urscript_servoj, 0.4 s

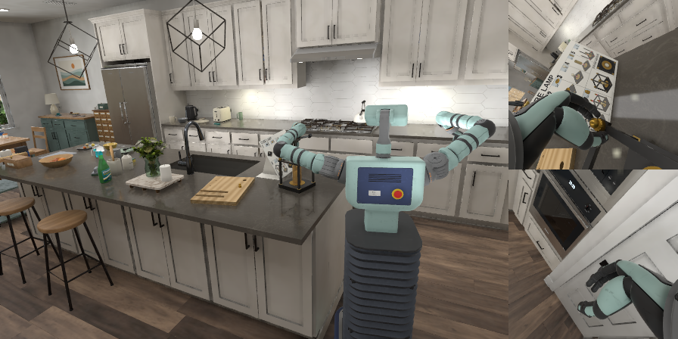R joints 125 82 -111 88 132 -132 161, 494 -460 252, 0 0 -100, -5 -100 0, 26, tips 13 19 105, 20 59 106, 6 58 105. L joints 76 87 -55 86 98 -91 77, 565 478 202, -1 0 -100, -86 -50 1, 25, tips 13 -21 104, 20 -58 105, 5 -58 105. Torso joints 257. Base. Camera -1515 196 786, 92 25 -31, 24 -97 -6
servoj([2.1767, 1.4267, -1.9393, 1.5375, 2.2998, -2.2993, 2.8178]) # right
rq_move(171) # right
set_thumb([0.013, 0.019, 0.105]) # right
set_index([0.020, 0.059, 0.106]) # right
set_middle([0.006, 0.058, 0.105]) # right
servoj([1.3224, 1.5133, -0.9522, 1.4950, 1.7052, -1.5876, 1.3359]) # left
rq_move(177) # left
set_thumb([0.013, -0.021, 0.104]) # left
set_index([0.020, -0.058, 0.105]) # left
set_middle([0.005, -0.058, 0.105]) # left
set_torso([0.257])
set_base([0.000, 0.000, 0.0000])

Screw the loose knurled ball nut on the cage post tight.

servoj([2.1776, 1.4280, -1.9394, 1.5390, 2.3001, -2.2997, 2.8183]) # right
set_thumb([0.012, 0.019, 0.104]) # right
set_middle([0.006, 0.059, 0.105]) # right
servoj([1.5383, 1.3244, -1.1691, 1.3437, 1.8365, -2.1889, 2.3275]) # left
rq_move(196) # left
set_thumb([0.013, -0.026, 0.104]) # left
set_index([0.020, -0.054, 0.105]) # left
set_middle([0.005, -0.053, 0.105]) # left
set_base([0.000, 0.000, 0.0002])
